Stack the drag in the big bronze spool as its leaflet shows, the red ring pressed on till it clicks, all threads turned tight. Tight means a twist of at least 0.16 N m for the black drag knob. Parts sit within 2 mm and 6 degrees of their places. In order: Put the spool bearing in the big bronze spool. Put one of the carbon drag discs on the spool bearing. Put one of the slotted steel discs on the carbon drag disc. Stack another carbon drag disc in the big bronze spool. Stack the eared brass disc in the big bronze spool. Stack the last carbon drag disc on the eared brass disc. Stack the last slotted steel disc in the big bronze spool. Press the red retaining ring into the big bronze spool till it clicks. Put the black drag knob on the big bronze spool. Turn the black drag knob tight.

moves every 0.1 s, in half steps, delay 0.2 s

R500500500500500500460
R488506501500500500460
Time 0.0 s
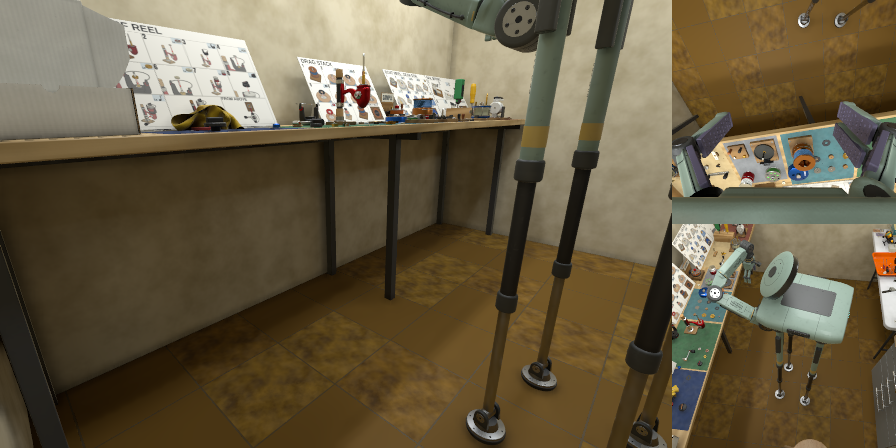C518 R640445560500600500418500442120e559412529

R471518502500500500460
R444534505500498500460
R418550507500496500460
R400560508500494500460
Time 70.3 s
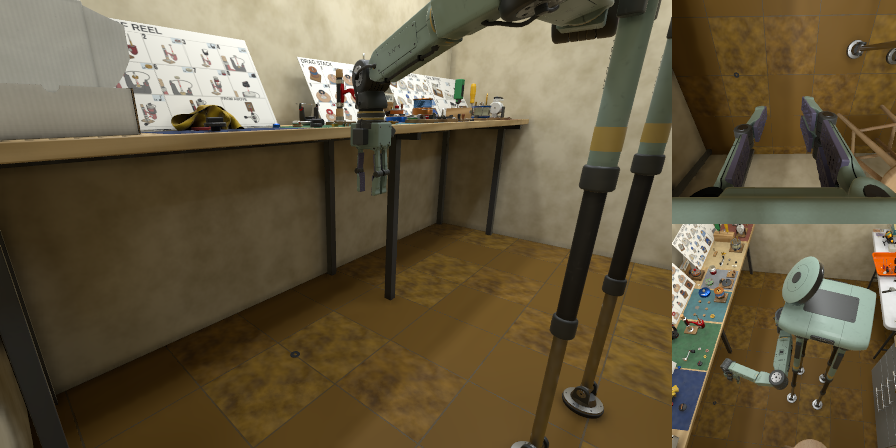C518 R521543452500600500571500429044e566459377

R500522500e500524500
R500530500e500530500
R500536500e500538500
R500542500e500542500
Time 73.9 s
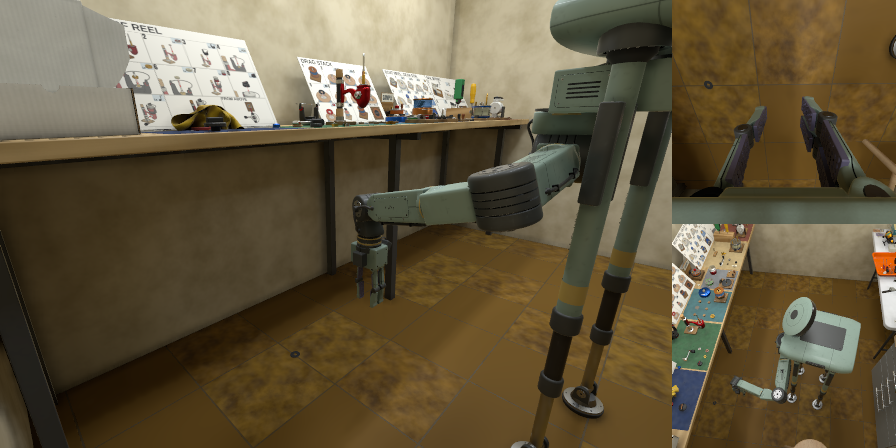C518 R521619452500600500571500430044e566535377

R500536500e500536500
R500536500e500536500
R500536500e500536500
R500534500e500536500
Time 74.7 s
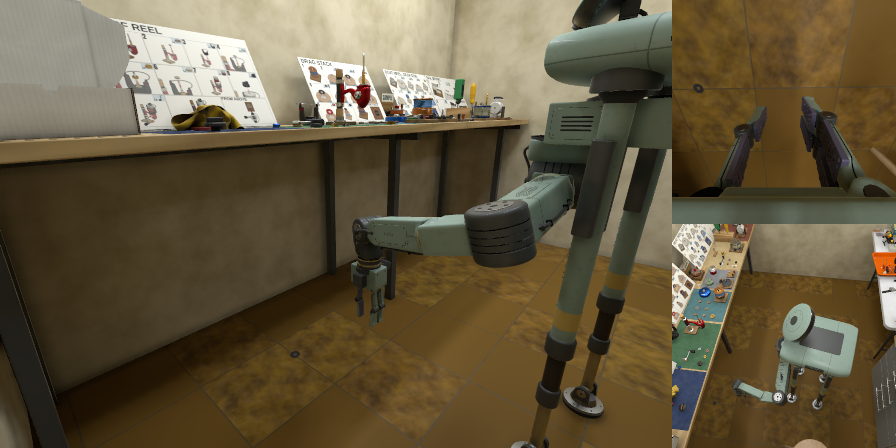C518 R521635452500600500571500430044e566550377

R500530500e500536500
R500524500e500530497
R500518500e500524500
R500508500
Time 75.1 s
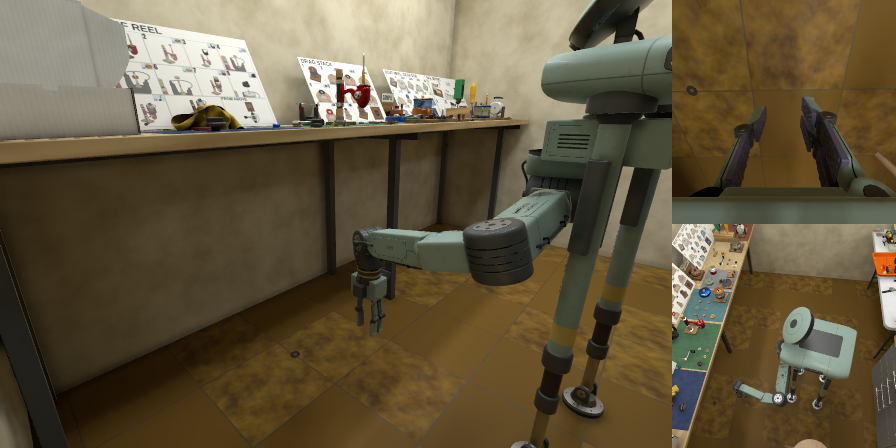C518 R521642452500600500571500430044e566558377

hold
R500504500
hold
hold
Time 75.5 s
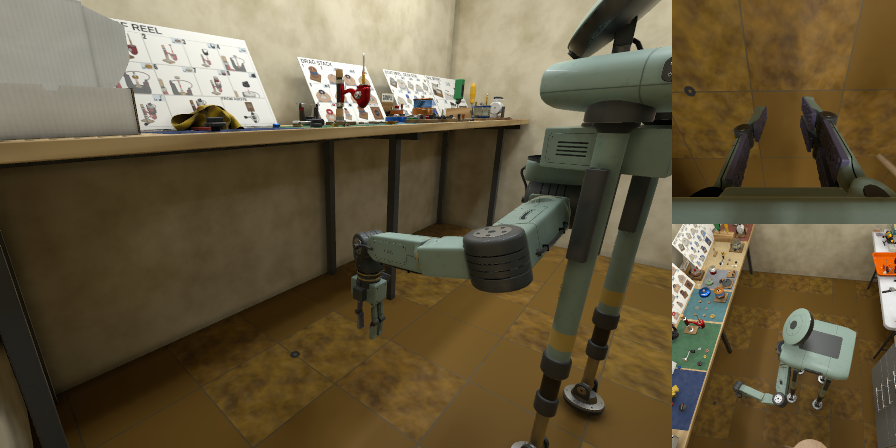C518 R521643452500600500571500430044e566559377

hold
B502501500
B506506500
B513515500
B521524500
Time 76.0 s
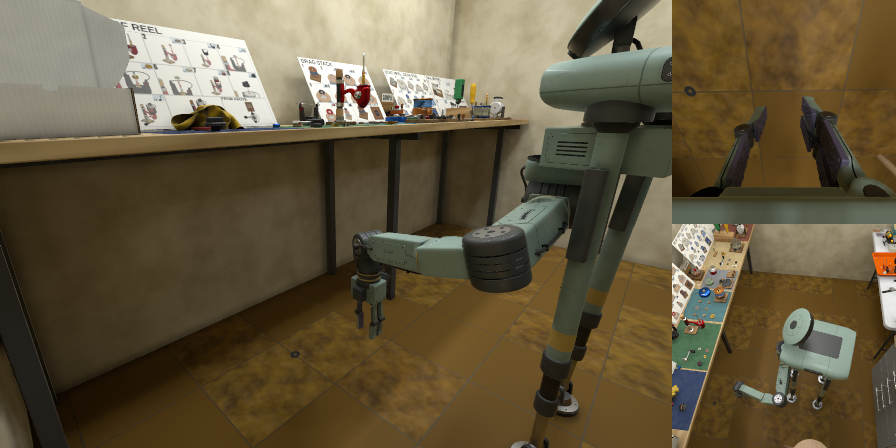C518 R520643452500600500571500430044e565559377

B528531501
B532536501
B534539501
B535540500
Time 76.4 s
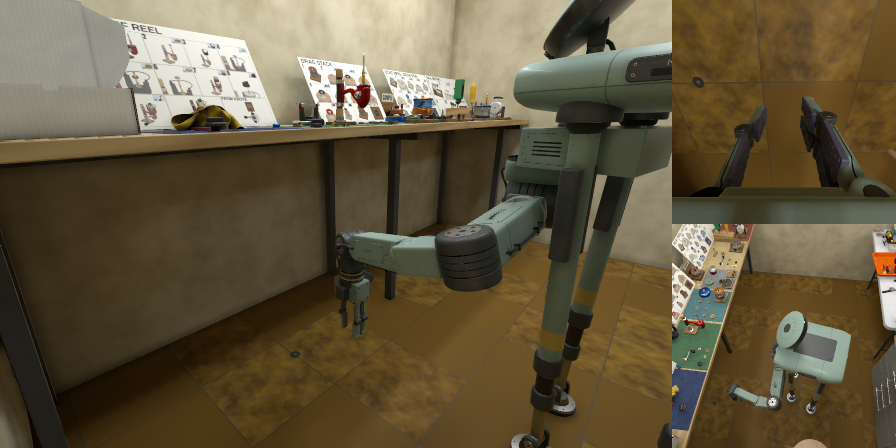C518 R504643454500600500571500430044e550559379

B533537501
B528532501
B522525501
B516518500
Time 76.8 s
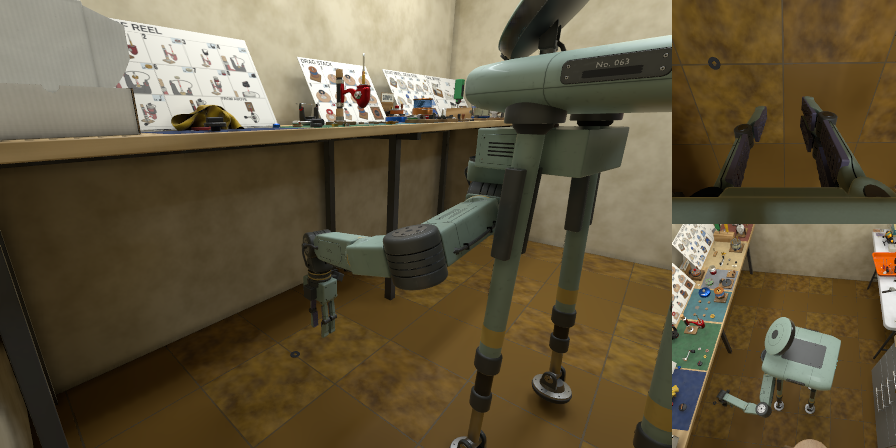C518 R484643455500600500571500430044e529559381

B508509500
hold
hold
hold
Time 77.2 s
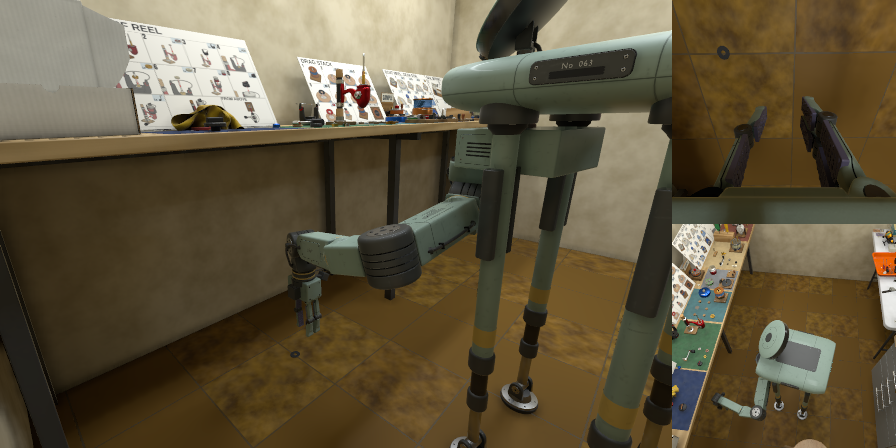C518 R477643456500600500571500430044e523559381

hold
R495512514
R489524531
R481542552
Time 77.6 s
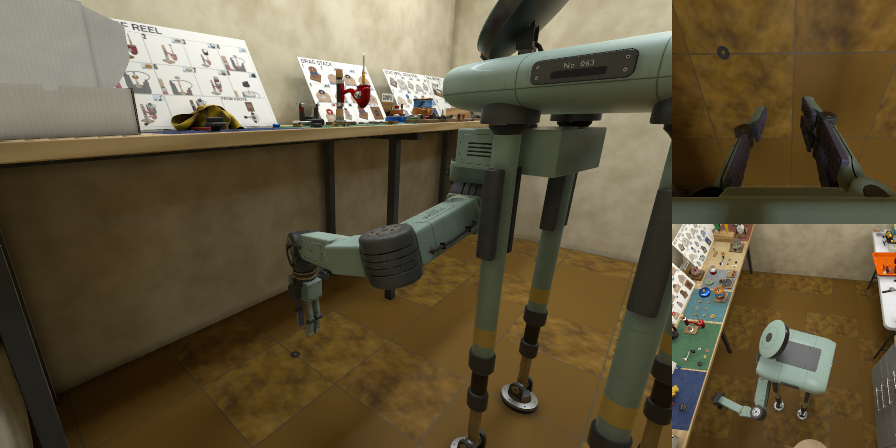C518 R477643457500600500571500430044e522560382

R475552564
R473560573
R471558575
R473558573
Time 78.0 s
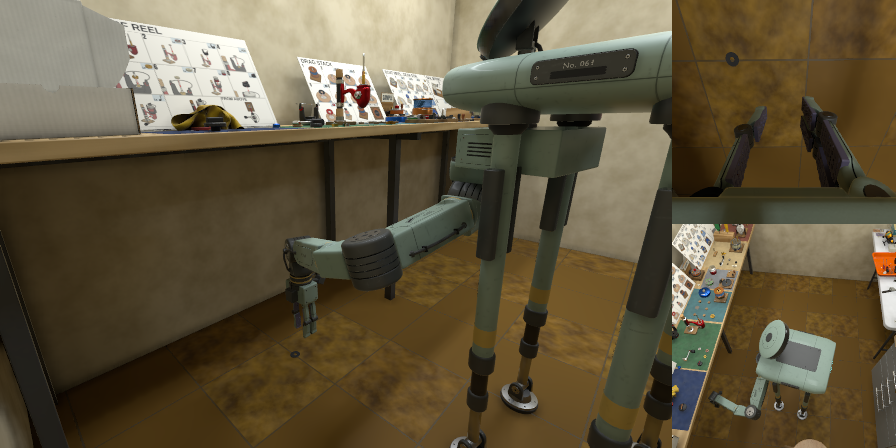C518 R471655471500600500571499430044e513566393

R473560573e467546573
R471560575e473548573
R470558573
R470560573
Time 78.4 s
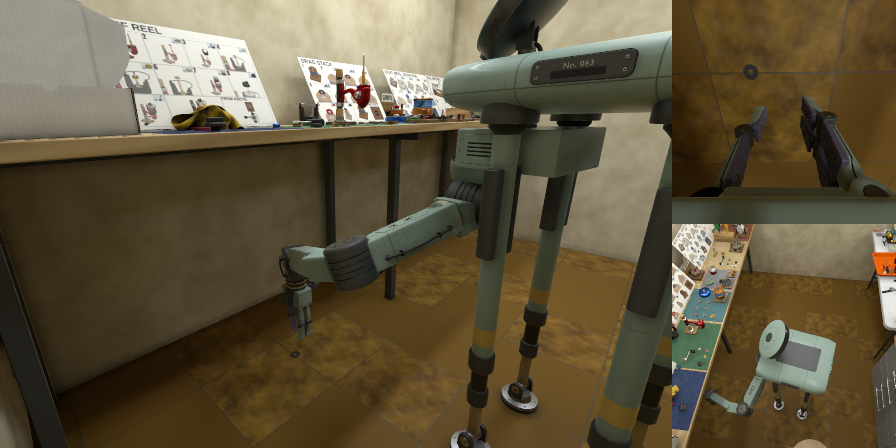C518 R467665484501600500571499430044e506575409

R473562570
R479564558501502502500
R483564543
R490554523
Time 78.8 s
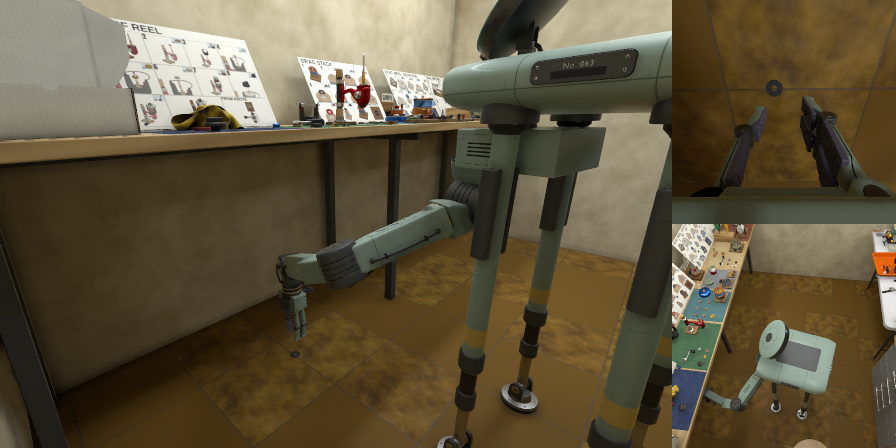C518 R461678498501600499571499430044e502583425

R496536508
R497516500
hold
hold
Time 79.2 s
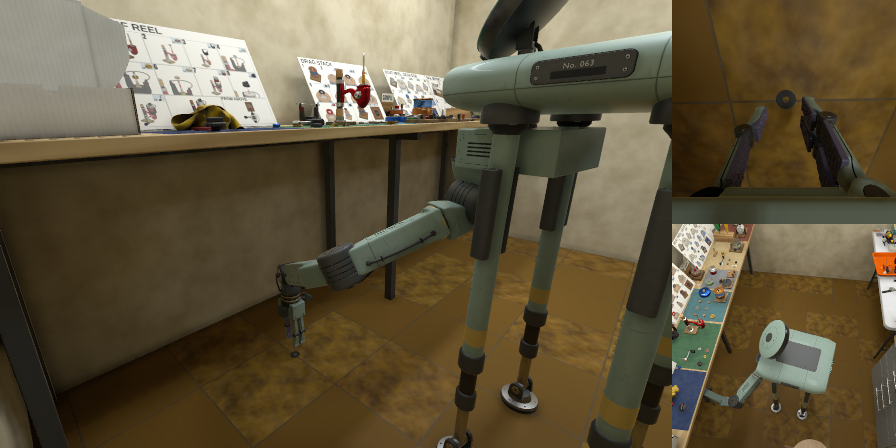C518 R460687501500600500571500429044e502587431

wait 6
R502500499
hold
hold
hold
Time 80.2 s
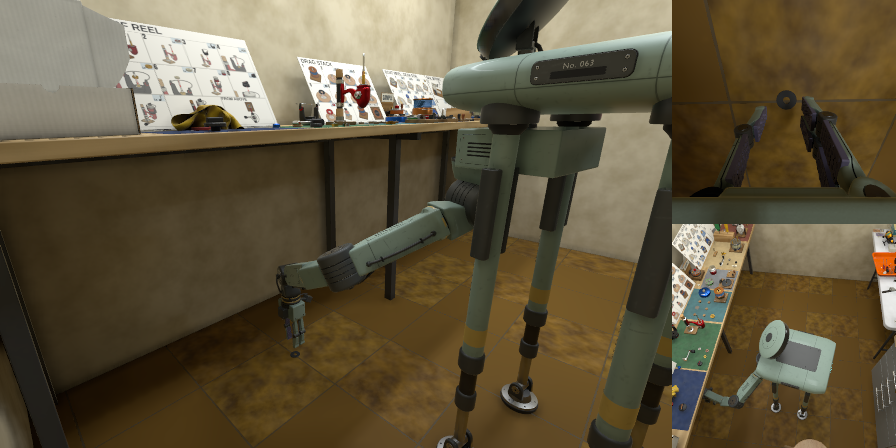C518 R460687501500600500571500429044e502587431

R502520499
R502540496
R504552495
R502548496
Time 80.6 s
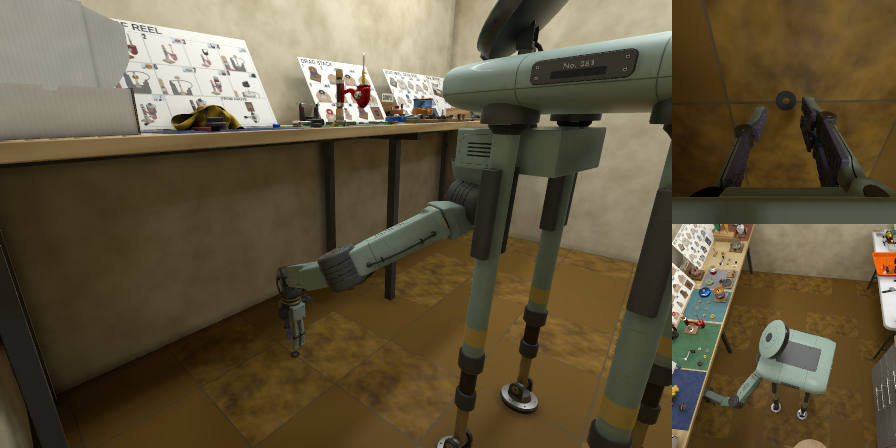C518 R460692500500600500571500429044e503589432

R502538499
R500524500
R500516500
R500514500
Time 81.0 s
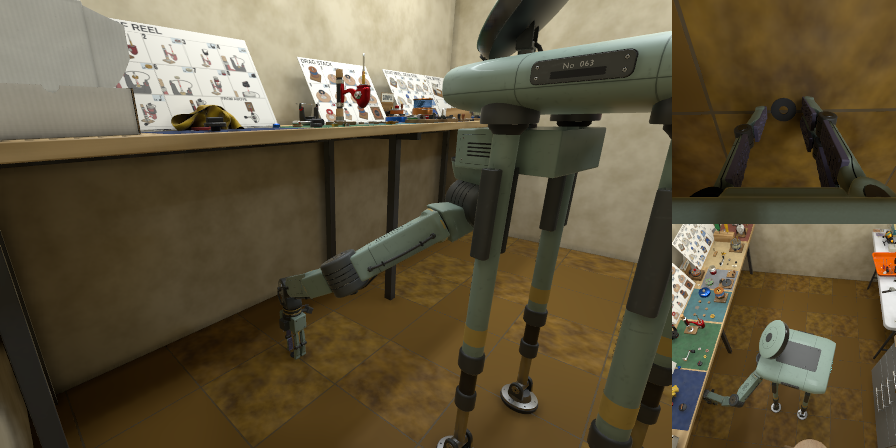C518 R460699500500600500571500429044e504593435

R500510500
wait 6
R500506500
R500504500
hold
hold
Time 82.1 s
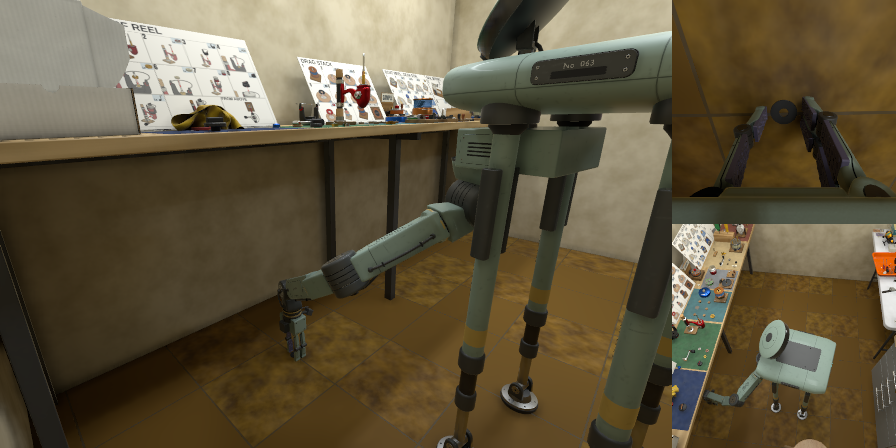C518 R460699500500600500571500429044e505594435

R500504500500500500490
hold
hold
hold
hold
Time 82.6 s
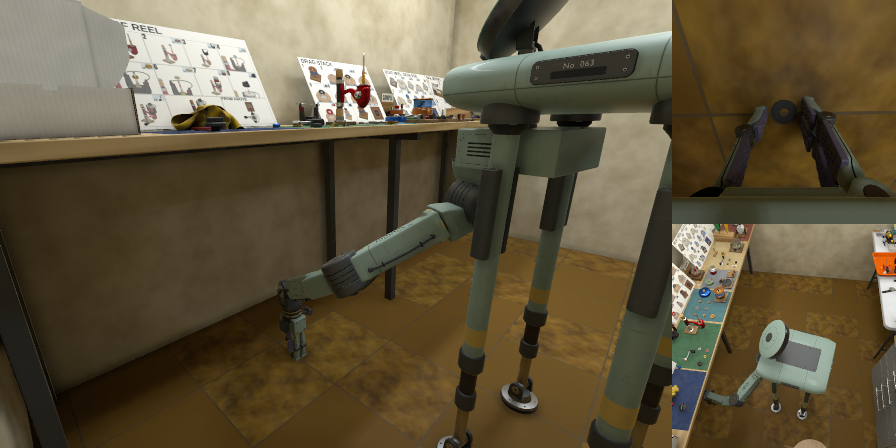C518 R460699500500600500571500429035e505594435

R502504499500500500497
hold
hold
hold
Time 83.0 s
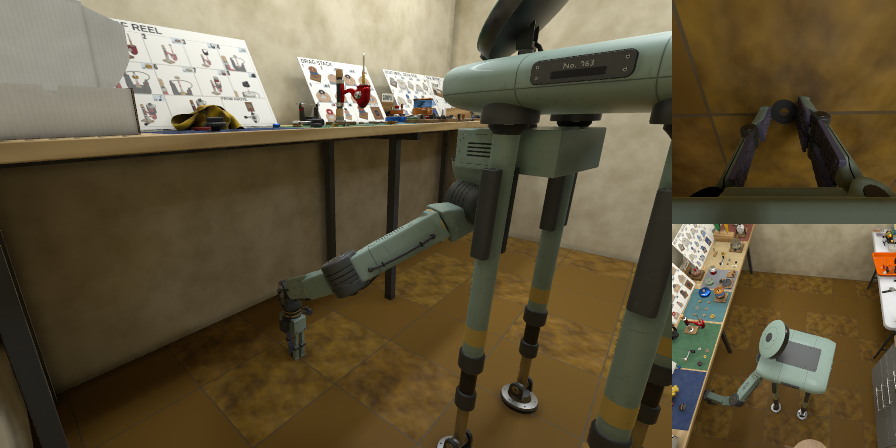C518 R460699500500600500571500429033e505594435

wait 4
R502506499
hold
hold
R502504499
R502500499
R502498499
R502496499
R500494500
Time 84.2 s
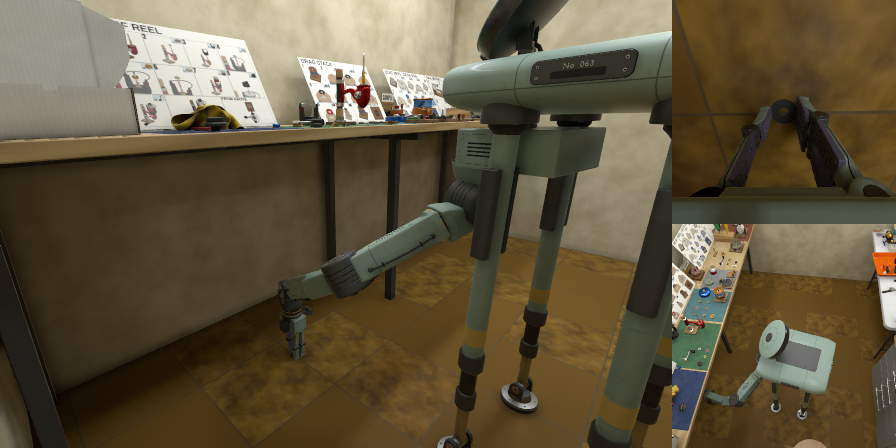C518 R460699500500600500571500429032e505593434

R500494500
R500496500
R500498500
hold
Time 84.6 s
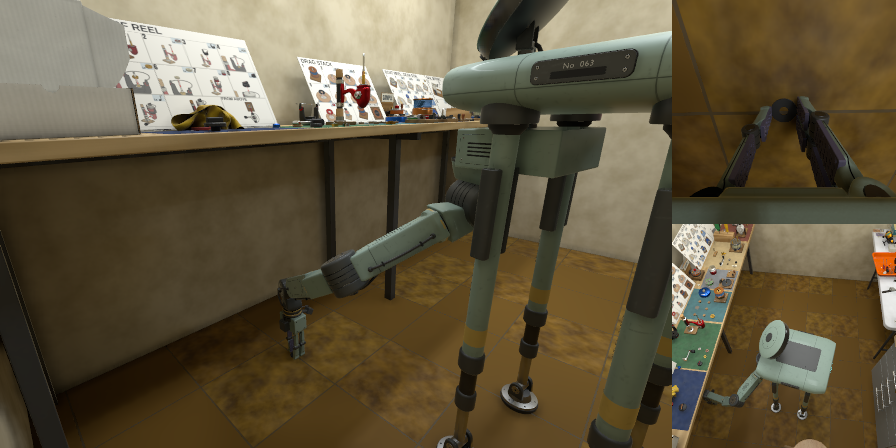C518 R461698500500600500571500429032e504593434

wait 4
R500500500500500500508
hold
hold
hold
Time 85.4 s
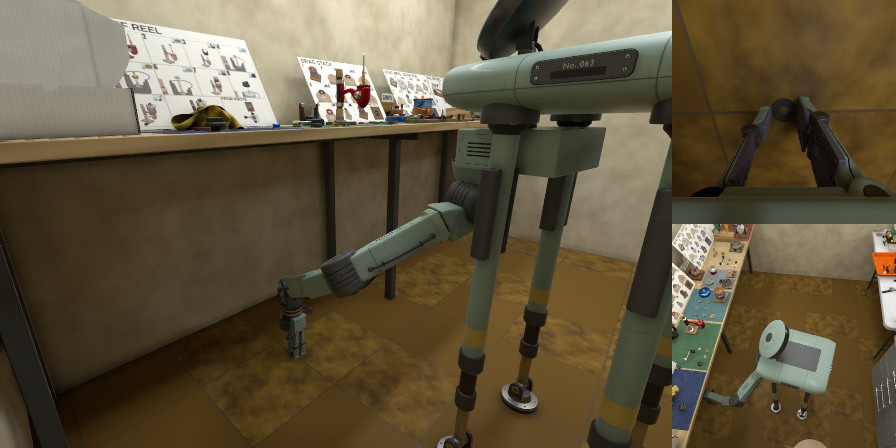C518 R460698500500600500571500429038e504593434

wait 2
R500502500
R500506500
R500508500
R500508500
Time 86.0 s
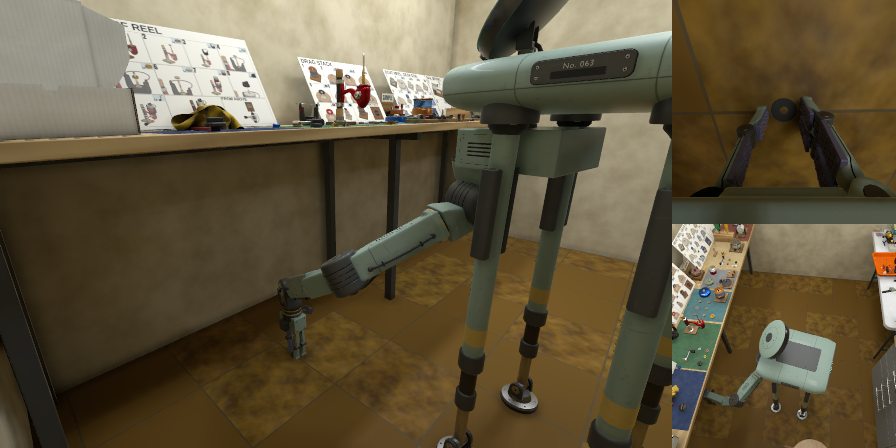C518 R460698500500600500571500429040e504593434

R500506500
hold
hold
hold
